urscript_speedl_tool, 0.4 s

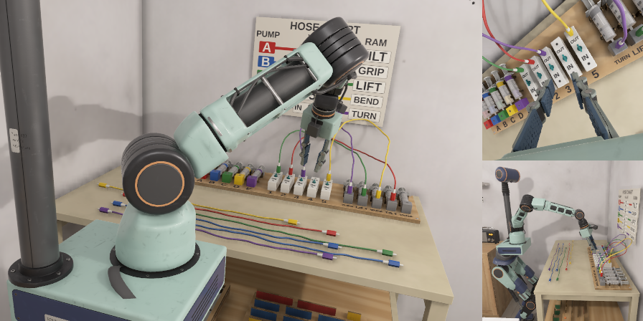R 240 365 1171, 1 91 41, 83 22 -52, 35. Camera 1295, 2 31 95, 100 -7 0

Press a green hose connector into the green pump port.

speedl(in_tool([-0.217, -0.152, -0.039, 0.14, -0.60, 0.84]), a=5)
rq_move(179)
